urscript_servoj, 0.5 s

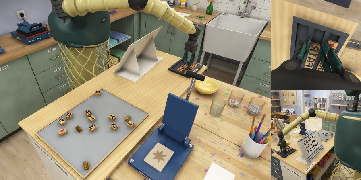R joints 103 -11 48 65 125 58 -24, 800 256 52, 1 0 -100, 100 -9 1, 38. Torso joints 756. Base. Camera 1212 -1014 770, -46 64 -62, 81 58 0
servoj([1.7972, -0.1972, 0.8294, 1.1329, 2.1827, 1.0097, -0.4211])
rq_move(169)
set_torso([0.756])
set_base([0.000, 0.000, 0.0000])

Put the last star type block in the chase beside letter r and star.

servoj([1.8340, -0.1832, 0.8551, 1.1523, 2.1916, 1.0393, -0.4204])
set_base([0.000, 0.000, -0.0001])
